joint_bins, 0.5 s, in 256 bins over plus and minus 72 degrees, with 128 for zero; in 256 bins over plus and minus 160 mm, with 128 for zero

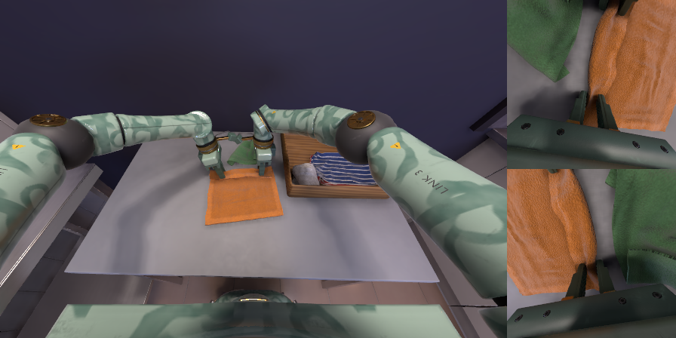R joints 92 -4 -123 42 -86 83 -79, 555 -29 816, -15 2 -99, 98 10 -15, 20. L joints 90 23 -110 68 128 -74 -23, 540 121 817, -13 -22 -97, -98 -10 15, 20. Torso joints 310. Base. Head 0 52. Camera 152 0 1339, 62 0 -79, 0 -100 0

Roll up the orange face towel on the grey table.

127 126 127 124 129 134 123 17 127 128 129 126 133 124 128 19 128 128 128 128 128 128
